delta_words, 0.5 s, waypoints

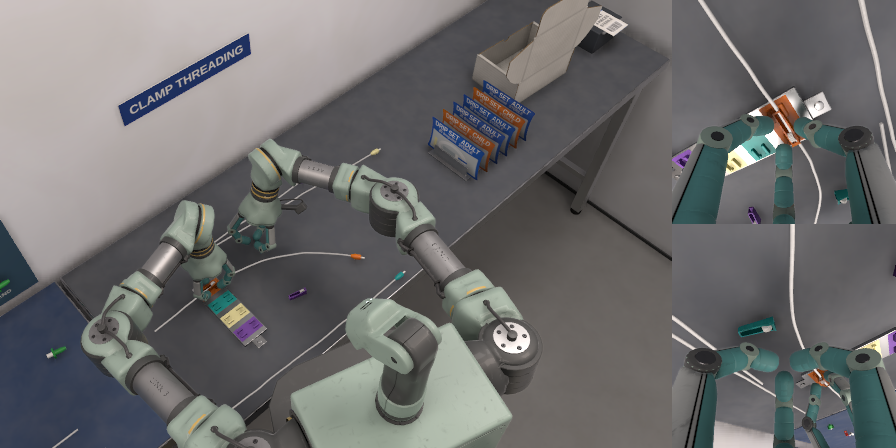R -168 1318 911, -21 96 -20, -32 -26 -91, 13, tips 0 -14 132, 13 8 133, -13 7 133. L -257 1341 812, 2 100 1, -68 0 74, 24, tips 0 20 147, 18 -10 147, -18 -10 147. Base. Camera 1368, 1 81 59, 100 -2 0

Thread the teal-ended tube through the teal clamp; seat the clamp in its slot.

R right 70 up 15 near 107 tipaway 7 tipright 5 close 1t500500500i499500500m500500500 L right 26 up 30 away 32 cw 30 close 1t500500500i499500500m500500500 B500500500
